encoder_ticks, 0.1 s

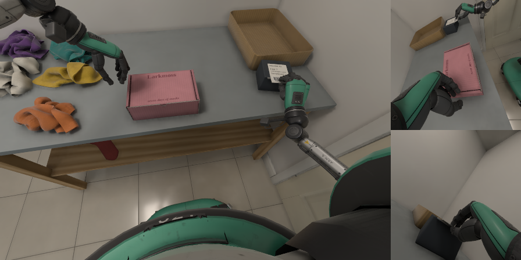R joints -17 44 -1 102 -95 -39 137, 508 -442 859, 87 -27 -42, 41 -12 91, 0, tips 15 41 124, 21 53 125, 4 54 125, -13 52 122, -28 50 109. L joints 90 42 -85 79 105 -70 -36, 550 144 925, -15 14 -98, -31 93 18, 15, tips 15 -32 124, 21 -62 126, 4 -62 126, -12 -63 122, -27 -65 109. Torso joints 248. Base. Camera 122 -15 1283, 49 -12 -86, -20 -98 2
1852,2549,2032,3205,964,1608,3603,0,15,41,124,21,53,125,4,54,125,-13,52,122,-28,50,109,3072,2522,1080,2944,3241,1248,1641,15,15,-32,124,21,-62,126,4,-62,126,-12,-63,122,-27,-65,109,248,0,0,2048

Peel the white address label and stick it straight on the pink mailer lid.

1852,2549,2032,3204,965,1609,3605,0,17,55,119,20,47,122,5,49,123,-12,48,121,-28,50,109,3072,2522,1080,2944,3241,1248,1641,16,15,-31,124,21,-62,126,4,-62,126,-12,-63,122,-28,-64,109,247,0,0,2048
